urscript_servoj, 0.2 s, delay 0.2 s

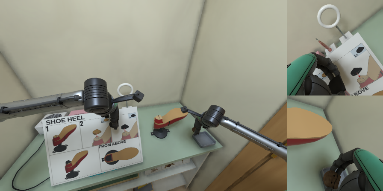R joints -1 68 -5 128 31 -89 76, 413 -374 986, 1 0 -100, 75 -66 0, 31, tips 15 24 124, 23 71 125, 6 71 125, -10 43 56, -22 42 51. L joints 95 39 -84 126 59 -95 88, 417 49 1116, 0 1 -100, -100 -7 0, 31, tips 16 -24 124, 23 -70 125, 5 -70 125, -10 -43 56, -22 -42 51. Torso joints 341. Base. Camera 108 -16 1423, 85 -15 -51, -18 -98 1
servoj([-0.0100, 1.1816, -0.0879, 2.2310, 0.5455, -1.5465, 1.3285]) # right
rq_move(172) # right
set_thumb([0.015, 0.024, 0.124]) # right
set_index([0.023, 0.071, 0.125]) # right
set_middle([0.006, 0.071, 0.125]) # right
set_ring([-0.010, 0.043, 0.056]) # right
set_little([-0.022, 0.042, 0.051]) # right
servoj([1.6596, 0.6762, -1.4674, 2.1949, 1.0297, -1.6582, 1.5327]) # left
rq_move(172) # left
set_thumb([0.016, -0.024, 0.124]) # left
set_index([0.023, -0.070, 0.125]) # left
set_middle([0.005, -0.070, 0.125]) # left
set_ring([-0.010, -0.043, 0.056]) # left
set_little([-0.022, -0.042, 0.051]) # left
set_torso([0.341])
set_base([0.000, 0.000, 0.0000])

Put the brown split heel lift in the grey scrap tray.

servoj([-0.1370, 1.1608, -0.0080, 2.0410, 0.4803, -1.4669, 1.4047]) # right
rq_move(210) # right
set_thumb([0.016, 0.034, 0.123]) # right
set_index([0.023, 0.065, 0.124]) # right
set_middle([0.006, 0.065, 0.123]) # right
set_little([-0.021, 0.041, 0.051]) # right
rq_move(213) # left
set_thumb([0.016, -0.036, 0.121]) # left
set_index([0.023, -0.064, 0.124]) # left
set_middle([0.006, -0.065, 0.123]) # left
